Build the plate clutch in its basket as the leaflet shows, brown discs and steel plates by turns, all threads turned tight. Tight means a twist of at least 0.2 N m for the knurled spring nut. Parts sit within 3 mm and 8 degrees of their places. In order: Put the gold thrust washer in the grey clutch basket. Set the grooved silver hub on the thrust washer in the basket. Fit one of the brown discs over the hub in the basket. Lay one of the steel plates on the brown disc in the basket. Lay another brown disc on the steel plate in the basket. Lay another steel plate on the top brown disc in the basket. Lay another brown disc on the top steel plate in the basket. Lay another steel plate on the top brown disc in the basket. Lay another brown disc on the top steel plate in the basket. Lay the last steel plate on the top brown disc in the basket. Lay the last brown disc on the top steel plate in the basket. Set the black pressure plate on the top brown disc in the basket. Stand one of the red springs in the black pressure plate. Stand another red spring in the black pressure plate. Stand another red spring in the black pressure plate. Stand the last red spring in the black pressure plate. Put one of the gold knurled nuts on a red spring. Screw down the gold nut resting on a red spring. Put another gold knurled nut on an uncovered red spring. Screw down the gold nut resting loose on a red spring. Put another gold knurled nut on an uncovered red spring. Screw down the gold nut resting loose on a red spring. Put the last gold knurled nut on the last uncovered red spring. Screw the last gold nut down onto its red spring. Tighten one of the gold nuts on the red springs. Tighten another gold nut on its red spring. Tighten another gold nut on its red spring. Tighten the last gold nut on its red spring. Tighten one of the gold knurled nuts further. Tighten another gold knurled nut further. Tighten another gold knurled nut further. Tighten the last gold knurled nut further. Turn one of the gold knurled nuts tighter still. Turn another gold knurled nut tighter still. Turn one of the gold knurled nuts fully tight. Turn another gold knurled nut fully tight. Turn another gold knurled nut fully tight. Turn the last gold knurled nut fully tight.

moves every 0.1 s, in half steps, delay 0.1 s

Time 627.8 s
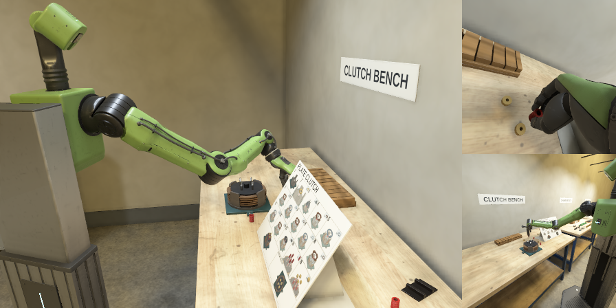C519 R549640547500600491590496457010t515535624i524560626m506558625r490543556e481599502

R423462568504466501500
R423464568506464501500
R421466568508466502500
R422470564507468504500
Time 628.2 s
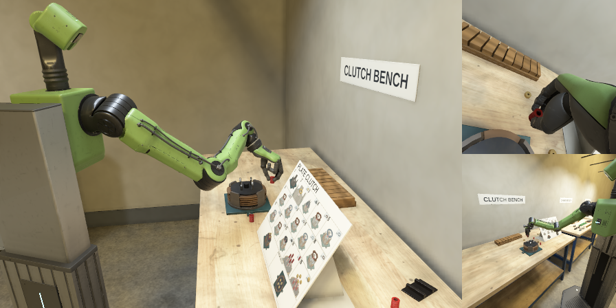C519 R533632560502600494598497480010t515535624i524560626m506558625r490543556e477604502

R425476557507472504500
R441490542505478503500
R456500529503484503500
R478504515501492502500
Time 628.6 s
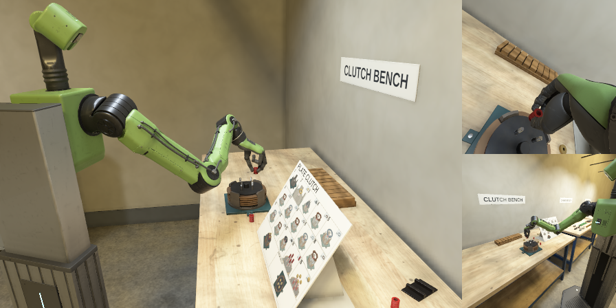C519 R518627571501600499600499501010t515535624i524560626m506558625r490543556e472608506

hold
R500500502
hold
hold
R498504500
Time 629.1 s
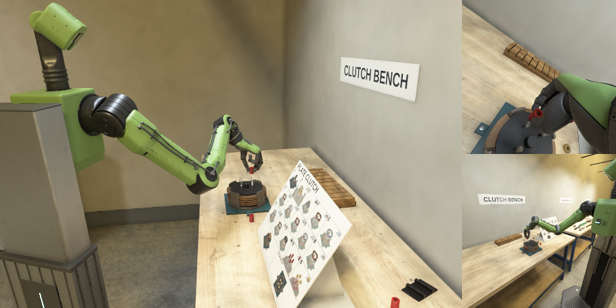C519 R515628573500600500600500504010t515535624i524560626m506558625r490543556e471609507

R497508497
R497510495
R497510495
R499510496
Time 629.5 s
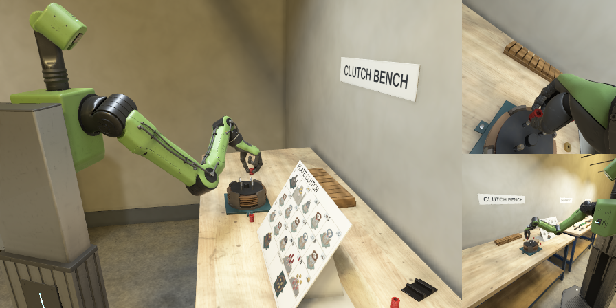C519 R515629573500600500600500504010t515535624i524560626m506558625r490543556e471609506

R499510498
R499512498
R498512500t500511497i498491497
R500510500
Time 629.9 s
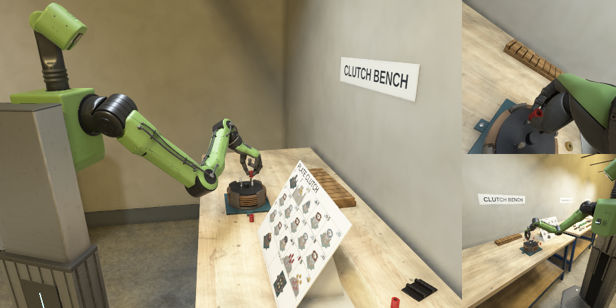C519 R514632572500600500600500504010t515535624i524560626m506558625r490543556e470610504

R500508500500498500500
R500506500
hold
hold
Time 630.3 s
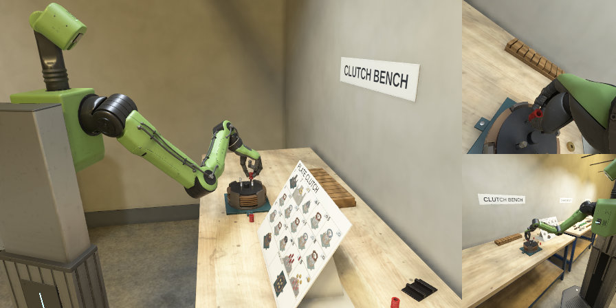C519 R515633572500600500600500505010t515534625i524560626m506558625r490543556e470611504

R500510500
R500520500500498500500
R500524500500496500500
R500522500500496500500t502512496m500497499
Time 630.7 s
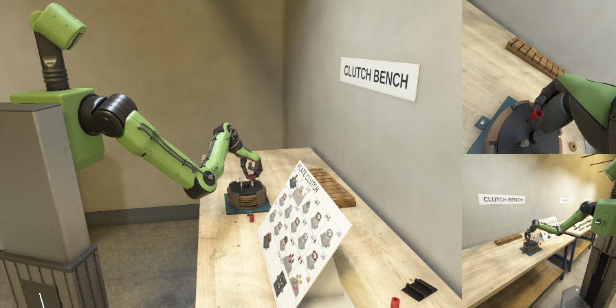C519 R515636572500600500600500506010t514534625i524559626m506558625r490543556e469611503

R498524500500496500500
R498522500500496500500
R500514500
hold
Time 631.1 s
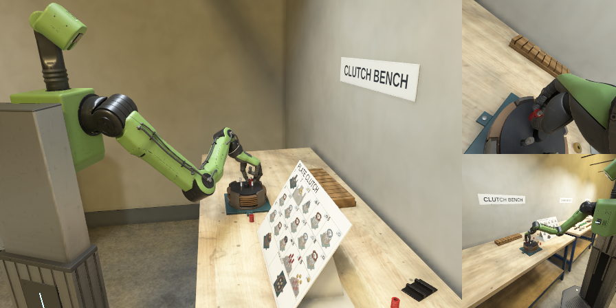C519 R514640572500600500600500509010t515534624i524559626m506558625r490543556e468613502

hold
Rt501506498i499496498m500498499
Rt500499500i500499500m500499500
Rt500499500i500502500m500502500
Rt500498500i500503500m500503500
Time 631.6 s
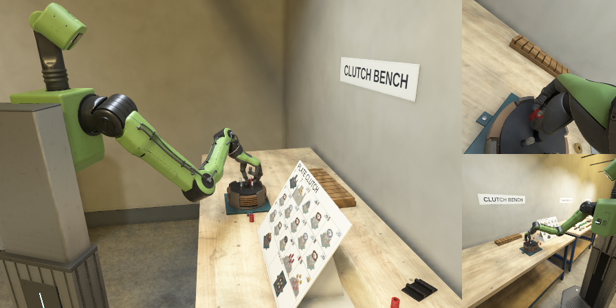C519 R514640572500600500600500509012t515532624i524560626m506558625r490543556e468613502

Rt500497500i500504500m500505500
Rt500495500i500505500m500506500r500499502
Rt500497500r500499505
Ri500502500r500499505
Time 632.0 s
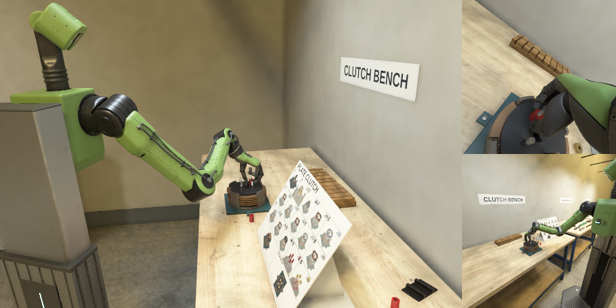C519 R514641572500600500600500509022t515528625i524565626m506564625r490542557e468613502

Rr500499506
Rr500499505
R500490500r500499504
R500472500500504500500i500499500
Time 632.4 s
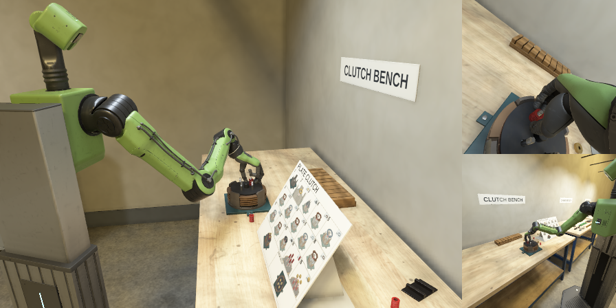C519 R514641572500600500600500509023t515528624i524566626m506566625r490541565e468613502

R500460500500506500500
R500460500500506500500
R500472500500504500500
hold
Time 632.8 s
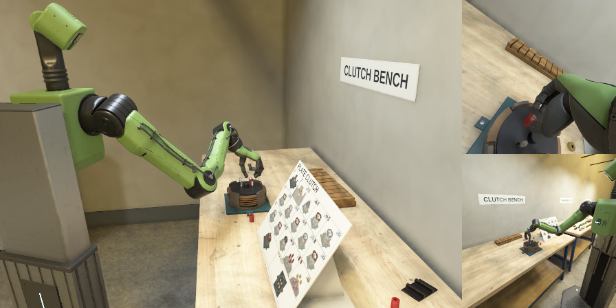C519 R514633572500600500600500505023t515528624i524565626m506566625r490540566e470611504

hold
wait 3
R500500498
hold
hold
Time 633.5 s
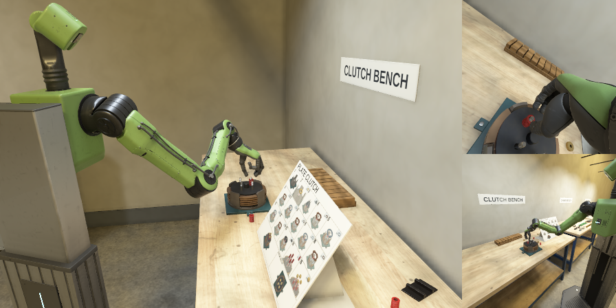C519 R515633572500600500600500504023t515528624i524565626m506566625r490540566e470611504

hold
R518496486500514500500t500495500i500505500m500505500
R541492466500528498500
R562488446499542498500
R571490432499554498500
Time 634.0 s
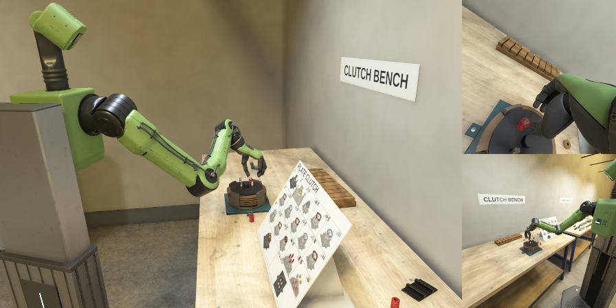C519 R519632569501600500600499495030t514524625i524569626m506570625r490540566e472609503

R577496425499562498500
R578504421496564499500
R574512419496566499500
R570518418498566500500
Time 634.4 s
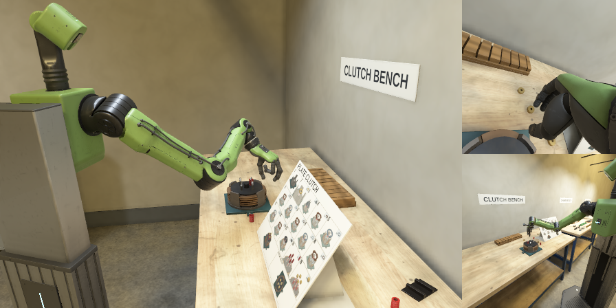C519 R534631554501600498589498454033t514523624i524570626m506571625r490540566e479602502

R564524418498566500500
R558526419500566500500
R549526421500566498500
R541526421502566499500
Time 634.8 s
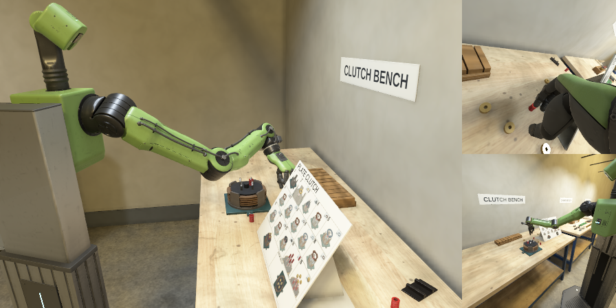C519 R548636538499600497557498418033t514523624i524570626m506571625r490540566e484595505

R529526427502562499500
R521528437505552497500
R511540461503524497500
R503550486500498498500
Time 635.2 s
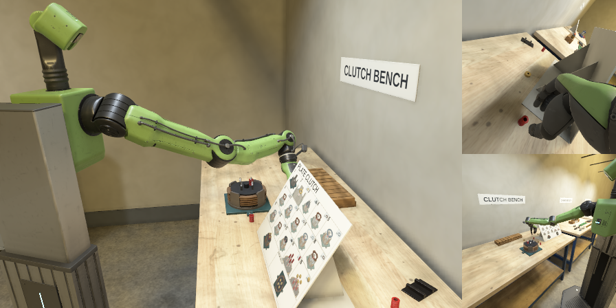C519 R555642523499600500517500401033t514523624i524570626m506571625r490540566e487586510

R498552500500484500500
R500544500500486500500
R500526500500490500500
hold
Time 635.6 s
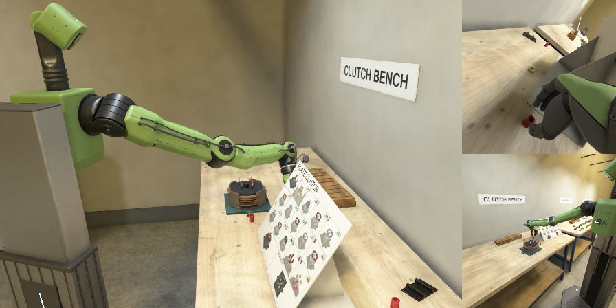C519 R555652521499600500521500402033t514523624i524570626m506571625r490540566e486588510

hold
R498500501
R498502501
R498512500500496500500
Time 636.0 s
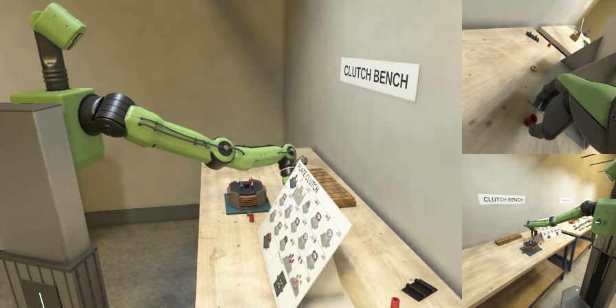C519 R555653521499600500523500403033t514523624i524570626m506571625r490540566e486588510

R498522500500492500500
R498526500500490500500
R498522501500492498500
R498514500
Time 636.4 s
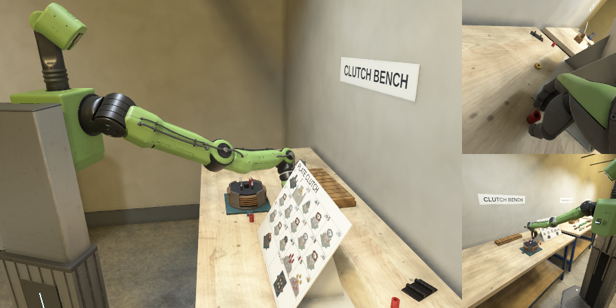C519 R555657521499600500528500404033t514523624i524570626m506571625r490540566e485590510

R500506500500498500500
hold
Rt501506500i500495500m500496500
Ri500494500m500495500
